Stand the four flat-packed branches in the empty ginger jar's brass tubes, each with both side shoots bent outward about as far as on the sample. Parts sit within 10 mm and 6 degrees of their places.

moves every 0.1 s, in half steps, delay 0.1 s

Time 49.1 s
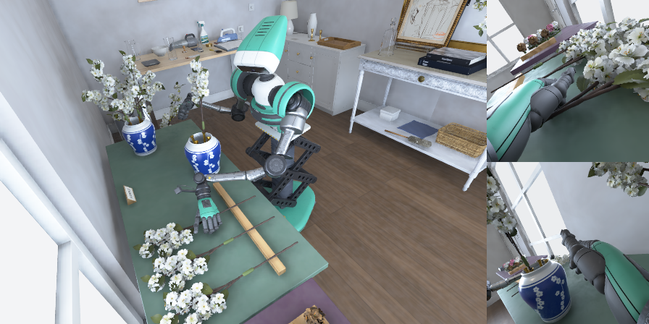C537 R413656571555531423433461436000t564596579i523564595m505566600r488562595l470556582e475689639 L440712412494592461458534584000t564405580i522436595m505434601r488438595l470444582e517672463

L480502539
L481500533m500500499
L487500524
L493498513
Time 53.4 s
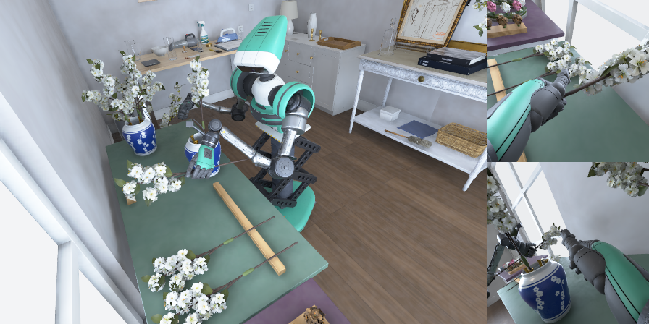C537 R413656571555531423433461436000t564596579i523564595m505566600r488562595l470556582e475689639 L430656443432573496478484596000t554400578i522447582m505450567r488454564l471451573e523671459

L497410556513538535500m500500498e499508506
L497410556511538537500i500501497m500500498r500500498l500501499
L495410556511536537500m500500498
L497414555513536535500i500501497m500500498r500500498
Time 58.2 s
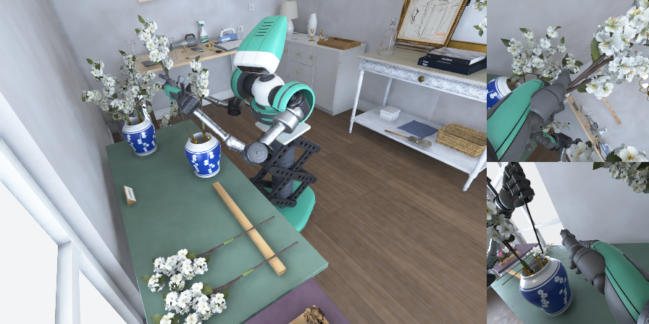C537 R416646566554544429427483434000t564596579i523564595m505566600r488562595l470556582e467681648 L414592534509486599600502491000t555401578i523449564m505456553r487458551l471453564e497656468

R519438467538510485500
R516446471533508486500
R513454476529506490500
R510468484520506492500
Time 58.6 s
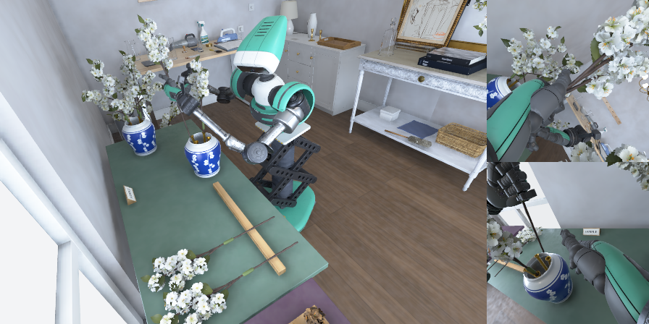C537 R419635560556557439423508437000t564596579i523564595m505566600r488562595l470556582e451661656 L414592534509486599600502491000t555401578i523449564m505456553r487458551l471453564e497656468

R504484493
hold
hold
hold
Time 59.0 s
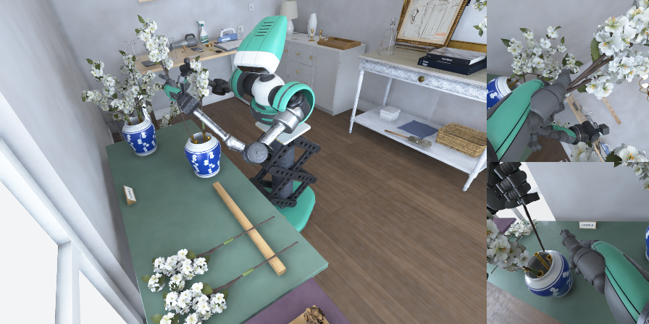C537 R420631558556560443422517440000t564596579i523564595m505566600r488562595l470556582e447650659 L414592534509486599600502491000t555401578i523449564m505456553r487458551l471453564e497656468

L500492498506498501500
R502498500 L498486498512496500500
L498486498516496501500e504508503
L498486498514498501500e504504499
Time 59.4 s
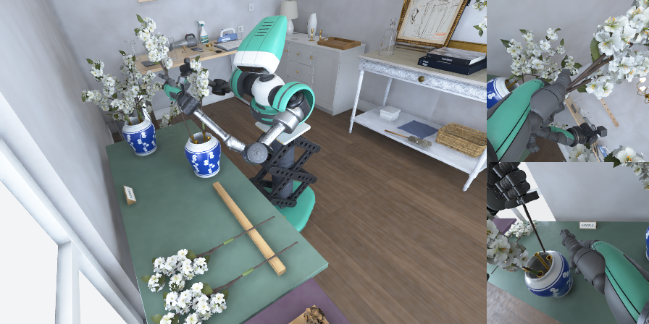C537 R420631558556560443422516440000t564596579i523564595m505566600r488562595l470556582e447651659 L413591534508482598600502492000t555401578i523449564m505456553r487458551l471453564e497657468

Le502502498
L500496498504500501500
hold
hold
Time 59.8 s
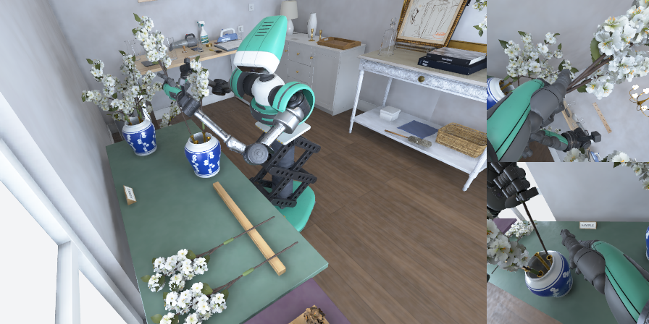C537 R420631558556560443422516440000t564596579i523564595m505566600r488562595l470556582e447651659 L413589533507476597600503494000t555401578i523449564m505456553r487458551l471453564e497658468

hold
hold
hold
L502498502
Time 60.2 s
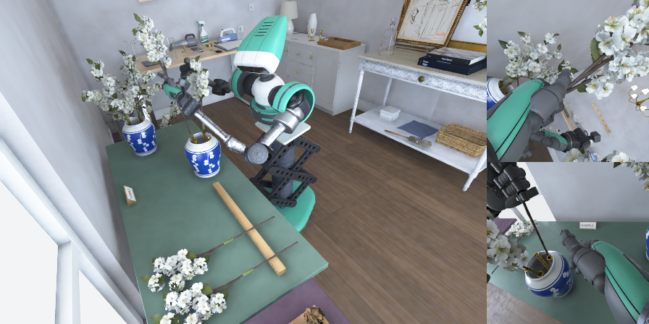C537 R420631558556560443422516440000t564596579i523564595m505566600r488562595l470556582e447651659 L413589533507475597600504494000t555401578i523449564m505456553r487458551l471453564e497658468

hold
hold
hold
L502506500
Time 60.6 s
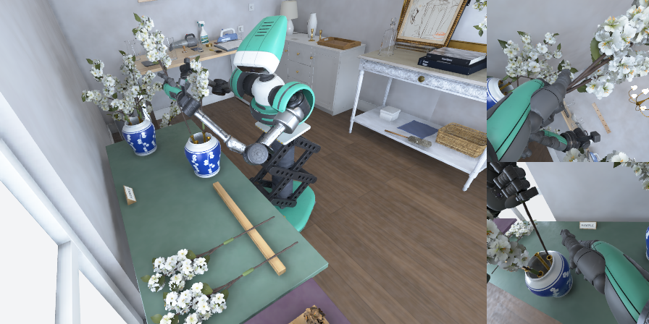C537 R420631558556560443422516440000t564596579i523564595m505566600r488562595l470556582e447651659 L413589533507475597600504494000t555401578i523449564m505456553r487458551l471453564e497658468

L504516499
L505524497
L505524497
L504522499
